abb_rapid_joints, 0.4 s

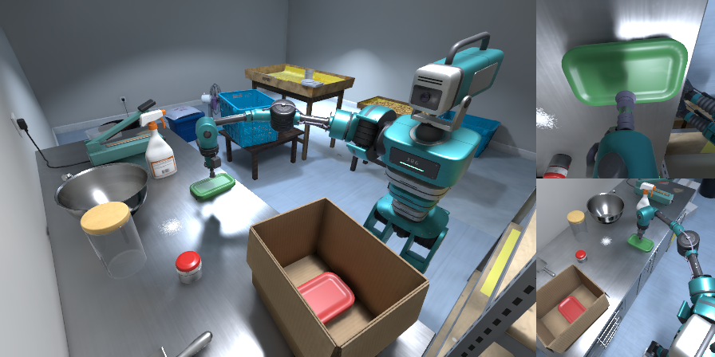R joints 123 59 -120 37 -71 85 -124, 484 -524 62, 0 0 -100, -99 -15 0, 40. Torso joints 441. Camera 845 215 583, -54 -63 -55, -76 64 1
MoveAbsJ [122.8,58.8,-120.3,36.6,-70.5,84.5,-123.6], vmax, fine, tool0;
g_MoveTo 40.0;
Set_torso [440.8];

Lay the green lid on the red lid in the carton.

MoveAbsJ [122.5,59.0,-120.2,36.1,-70.5,84.2,-124.3], vmax, fine, tool0;
